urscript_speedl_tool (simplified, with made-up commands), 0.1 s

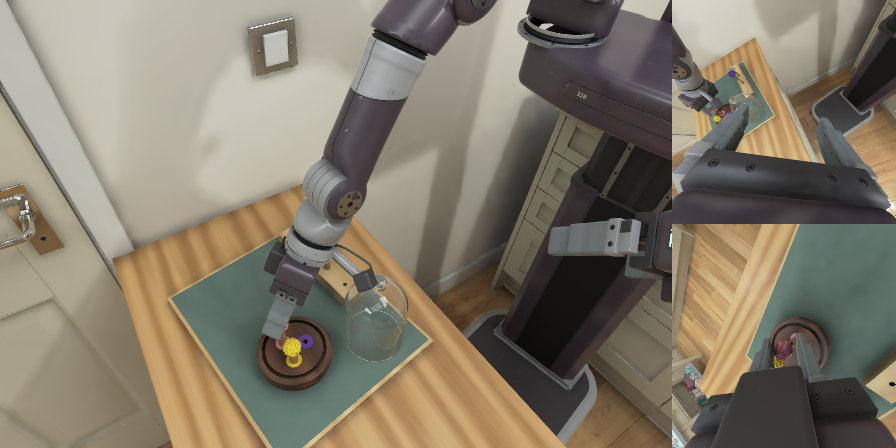R -91 557 348, -38 87 -30, 17 38 91, 34. L 275 352 298, -29 73 62, 93 37 0, 94. Camera 651, -1 71 70, 100 1 0

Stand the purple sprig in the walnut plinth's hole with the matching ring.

right: speedl(in_tool([0.031, -0.001, -0.074, -0.04, 0.03, 0.07]), a=5)
right: rq_move(164)
left: speedl(in_tool([0.000, 0.000, 0.000, 0.00, 0.00, 0.00]), a=5)
left: rq_move(0)
